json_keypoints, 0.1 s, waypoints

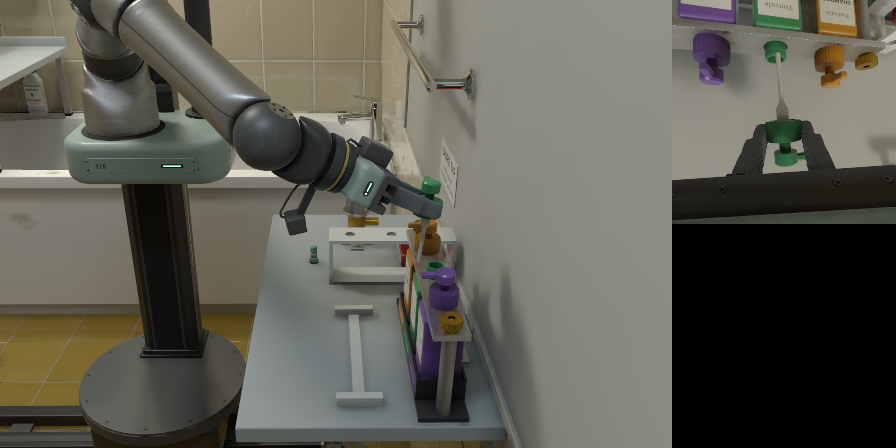R 573 541 237, -21 86 -47, -96 -26 -5, 35. Camera 1324 417 572, -90 1 -44, 1 100 0
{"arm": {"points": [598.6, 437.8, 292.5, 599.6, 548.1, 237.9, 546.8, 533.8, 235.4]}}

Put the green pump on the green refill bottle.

{"arm": {"points": [604.9, 446.6, 285.3, 601.0, 560.7, 240.9, 553.8, 548.4, 240.4]}}
